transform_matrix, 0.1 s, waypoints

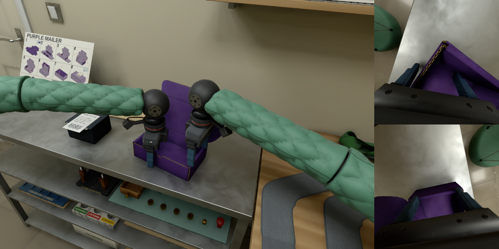R 764 -4 77, 0 1 -100, -99 14 0, 90. L 753 153 22, -1 6 -100, 97 24 0, 83. Base. Camera 242 -136 563, 78 26 -57, 35 -94 5
right matrix: -0.136 -0.991 0.002 0.764 -0.991 0.136 0.010 -0.004 -0.011 -0.001 -1.000 0.077; gripper: 0.090
left matrix: -0.242 0.970 -0.010 0.753 0.968 0.242 0.059 0.153 0.059 0.004 -0.998 0.022; gripper: 0.083
base: 0.000 0.000 0.000

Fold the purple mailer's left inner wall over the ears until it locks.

right matrix: -0.137 -0.991 0.001 0.764 -0.991 0.137 0.011 -0.006 -0.011 0.001 -1.000 0.058; gripper: 0.091
left matrix: -0.252 0.968 -0.013 0.755 0.965 0.252 0.072 0.159 0.073 0.006 -0.997 0.020; gripper: 0.084
